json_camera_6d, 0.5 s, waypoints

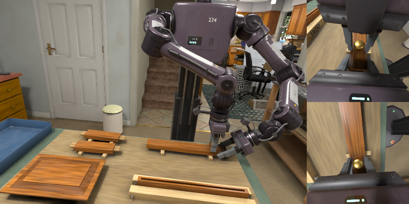R 246 182 772, -5 93 36, 17 -35 92, 39. L 275 207 778, -84 46 28, 12 -35 93, 49. Base. Camera 495, 5 -93 -36
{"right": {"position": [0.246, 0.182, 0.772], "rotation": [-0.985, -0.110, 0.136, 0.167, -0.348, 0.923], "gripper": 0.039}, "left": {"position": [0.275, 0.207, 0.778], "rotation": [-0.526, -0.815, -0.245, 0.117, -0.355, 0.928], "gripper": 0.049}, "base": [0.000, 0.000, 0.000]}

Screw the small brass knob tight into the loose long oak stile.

{"right": {"position": [0.247, 0.182, 0.771], "rotation": [-0.593, 0.261, -0.762, -0.803, -0.256, 0.537], "gripper": 0.039}, "left": {"position": [0.275, 0.207, 0.779], "rotation": [-0.524, -0.815, -0.246, 0.119, -0.356, 0.927], "gripper": 0.039}, "base": [0.000, 0.000, 0.000]}
